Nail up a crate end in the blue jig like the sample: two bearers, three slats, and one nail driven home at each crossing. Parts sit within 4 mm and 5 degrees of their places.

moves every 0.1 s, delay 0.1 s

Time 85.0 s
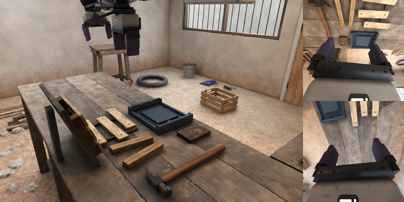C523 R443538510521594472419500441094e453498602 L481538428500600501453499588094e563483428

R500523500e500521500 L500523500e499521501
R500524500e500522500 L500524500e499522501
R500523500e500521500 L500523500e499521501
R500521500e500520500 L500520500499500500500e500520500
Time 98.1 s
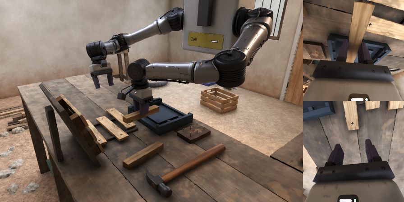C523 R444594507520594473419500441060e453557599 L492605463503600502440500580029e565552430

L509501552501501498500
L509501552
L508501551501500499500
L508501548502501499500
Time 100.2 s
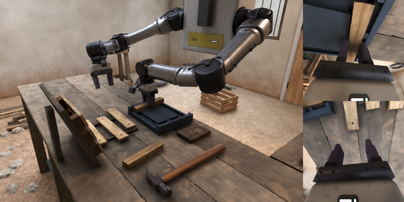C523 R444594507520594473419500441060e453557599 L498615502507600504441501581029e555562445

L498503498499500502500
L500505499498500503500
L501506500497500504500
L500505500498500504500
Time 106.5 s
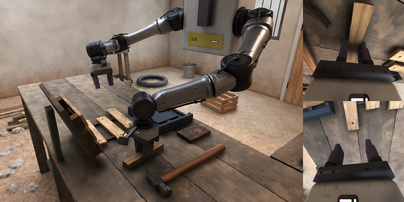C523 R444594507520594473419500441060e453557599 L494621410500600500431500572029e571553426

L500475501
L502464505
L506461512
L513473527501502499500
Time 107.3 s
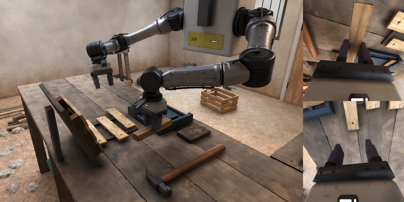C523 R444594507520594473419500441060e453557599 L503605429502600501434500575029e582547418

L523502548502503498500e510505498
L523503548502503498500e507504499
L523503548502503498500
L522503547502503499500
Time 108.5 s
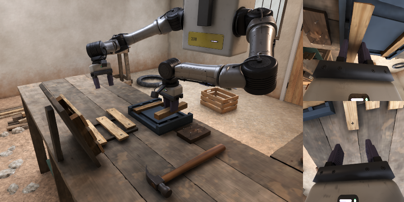C523 R444594507520594473419500441060e453556599 L523606468506600504441500581029e587553419

L500519499500501499500
L500518500
L500511500
L501506498
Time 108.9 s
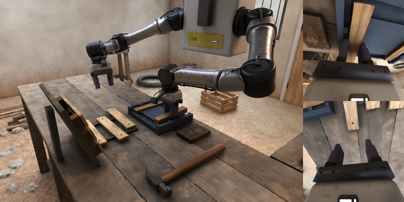C523 R444594507520594473419500441060e453556599 L523613468507600504442500581029e587556420

L502503496
L501503498
L500505499
L498504498
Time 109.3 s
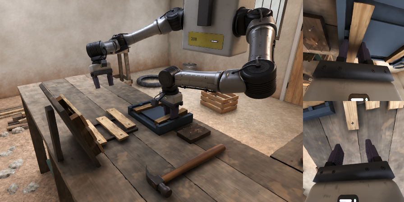C523 R444594507520594473419500441060e453556599 L523615467507600504441500581029e587558420

L497502497500500501500
L498503498499500502500
L499505500497500503500
L499505500497500504500
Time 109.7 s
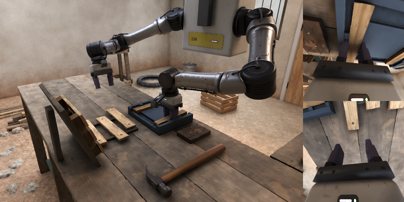C523 R444594507520594473419500441060e453556599 L523616466505600504441500581029e588558420

L499504500497500504500
L499503500
hold
hold
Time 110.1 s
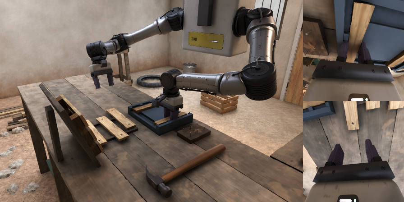C523 R444594507520594473419500441060e453556599 L523618467501600500441501581029e588559421

L499502500500500500510
L499502500500500500505
hold
hold
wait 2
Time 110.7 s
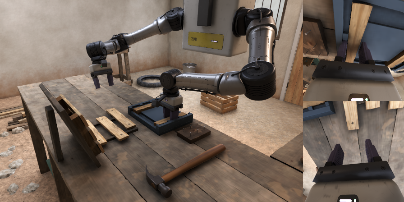C523 R444594507520594473419500441060e453556599 L522618467501600500441501581034e588559421

L500501499
hold
L499501500
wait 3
R505503492 L500488499
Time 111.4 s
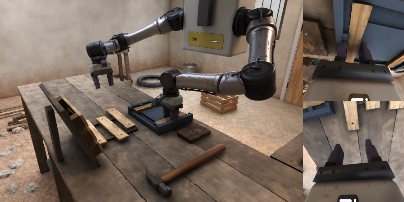C523 R444594507520594473419500441060e453556599 L522618467501600500441501581034e588559421

R512507483 L500474499
R519510472500501500500 L500460499e497478491
R523513466 L502453498500500501486
R525515464500501500500 L509455489498500502500
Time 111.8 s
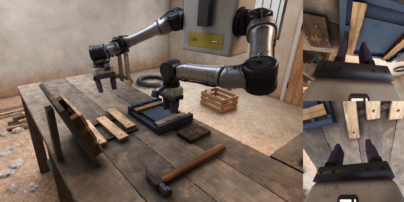C523 R451599496520594473419500442060e454561590 L522602467500600500441500581034e587551417

R525517464 L519465477496500503500
R523524469500501500500 L528481467494500504500
R519529475 L534495460492500505500
R513527484 L535502459491500505500
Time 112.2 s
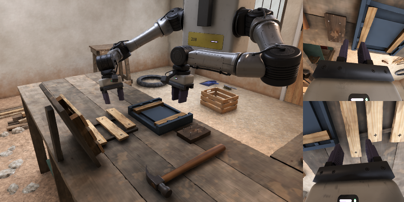C523 R461609483519594473418500443060e458567577 L533592453493599491441504581020e603543411

R507520491 L535502458491500505500e556488493
R503510496 L534501458492500506500e558487497
L534502458492500506500e559488501
L534504460492500505500
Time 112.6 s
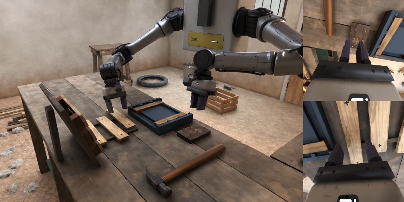C523 R463614480519594473418500443060e459569574 L546593437486597480441508580020e622539409

L532506463493500504500
L525508471496500503500
L517509480
R499500500 L508505490499500500500
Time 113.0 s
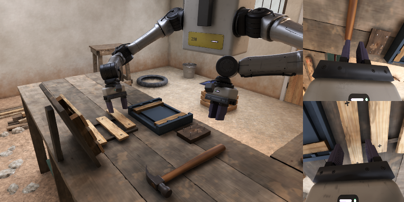C523 R463614480519594473418500443060e459569574 L559596422481594472440511579020e643536412

L503502497
hold
hold
R503509497
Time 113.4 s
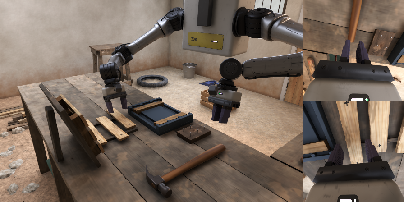C523 R463614480519594473418500443060e459569574 L560597421481594472440512579020e646536413

R504518494499500500500
R505521494
R504519495
R502511497
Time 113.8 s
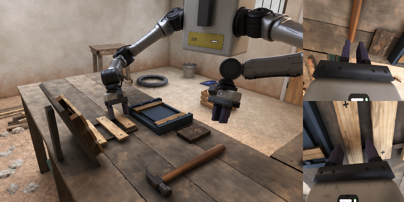C523 R465622478519594472418500443059e462573572 L560597421481594472440512579020e646536413

hold
R501505499500500500460
R501505499500500499460
R501505499500500499460
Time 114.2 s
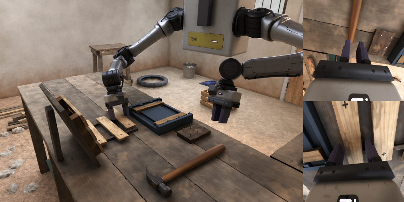C523 R465622478518594471417499444059e462573572 L560597421481594472440512579020e646536413

hold
hold
R504505501501500498460
R502505500501500498460
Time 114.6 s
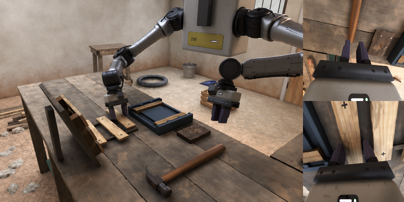C523 R465622478517594471417498444045e462573572 L560597421481594472440512579020e646536413

R501505499501500498460
R500505499501500498490
R500505499501500498490
R500505499501500498490
hold
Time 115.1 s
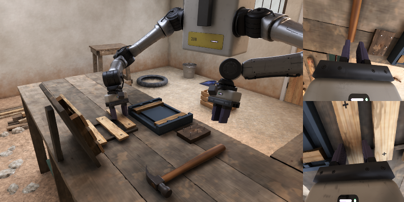C523 R465622478518594471417498444044e462573572 L560597421481594472440512579020e646536413

hold
hold
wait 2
R501494499
R501481499
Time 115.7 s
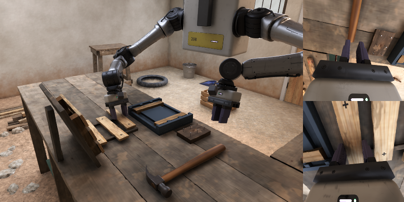C523 R465621478519594472417500444044e462572572 L560597421481594472440512579020e646536413

R502465500
R507459503
R523468507501499499500
R539484511502499498500 L500500500
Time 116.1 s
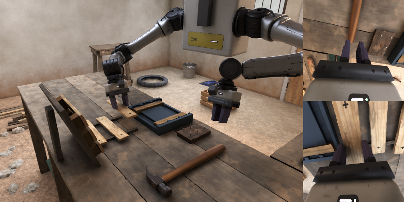C523 R470606479519594472418500443044e459568573 L560596421481594472440511579020e646536413

R548496513503500497500
R550501514503500497500
R549502514503499498500
R548502514503499498500
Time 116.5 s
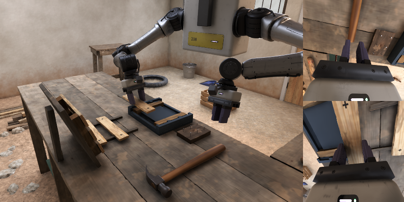C523 R491605484523594476418505443044e461571574 L560596421481594472440512579020e646536413

R549502514503499497500
R549502514503499497500
R548502513503499498500
R544502512502500498500
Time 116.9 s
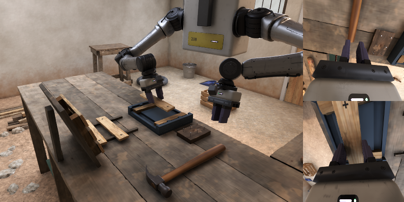C523 R512606490526595481419511442044e465577572 L560596421481594472440512579020e646536413

R535501509502500498500
R524501507
R512500503501499499500
R503500501
